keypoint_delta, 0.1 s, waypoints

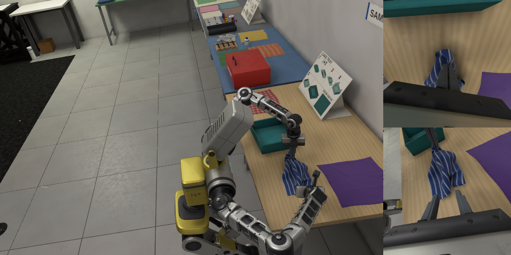R 355 1122 941, 5 64 76, 99 7 -12, 39. L 367 1144 1195, -1 100 -8, 99 0 -15, 1. Base. Camera 2006, -9 59 80, 99 15 0

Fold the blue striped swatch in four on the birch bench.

R496499505506506495497505496 L501499500495500500504501498 B500500500
